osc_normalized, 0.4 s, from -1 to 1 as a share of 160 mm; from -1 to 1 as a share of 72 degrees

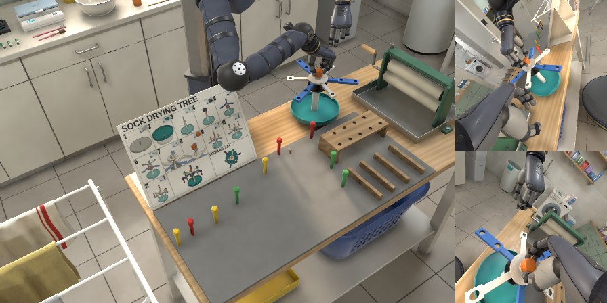R 405 -62 1060, -1 0 -100, 58 81 0, 23, tips 14 28 124, 25 65 125, 6 66 125, -10 42 56, -22 42 51. L 405 158 1062, 0 0 -100, -20 98 0, 35, tips 15 -22 124, 23 -72 125, 6 -72 125, -10 -40 66, -21 -39 60. Base. Camera 684 -1387 1984, -32 63 -71, 91 41 -5

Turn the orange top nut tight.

[-0.002, 0.007, 0.000, 0.004, -0.003, -0.557, 0.84, 0.000, 0.000, 0.000, 0.000, 0.000, 0.000, 0.000, 0.000, 0.000, 0.000, 0.000, 0.000, 0.000, 0.000, 0.000, 0.000, 0.000, 0.000, 0.000, 0.000, 0.000, 0.27, 0.000, 0.000, 0.000, 0.000, 0.000, 0.000, 0.000, 0.000, 0.000, 0.000, 0.000, 0.000, 0.000, 0.000, 0.000, 0.000, 0.000, 0.000]
